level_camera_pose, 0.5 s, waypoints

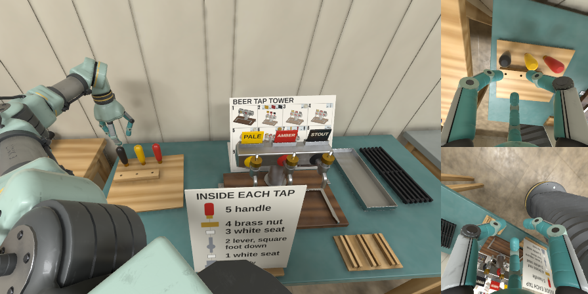R 447 299 -4, 0 100 0, -99 0 -12, 35, tips 0 -25 147, 22 13 147, -22 13 146. L -372 493 603, 0 100 -1, 72 0 70, 46, tips 0 31 146, 27 -15 147, -27 -16 146. Base. Head 45 42. Camera 669, 0 67 74, 100 0 0
R612575249500600500401500488035t500500500i500500500m500500500 L407623401500600499572500570046t500500500i500500500m500500500 B500500500 E500500

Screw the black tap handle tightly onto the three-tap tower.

L400633403500600500564500577045i499500500m501501500
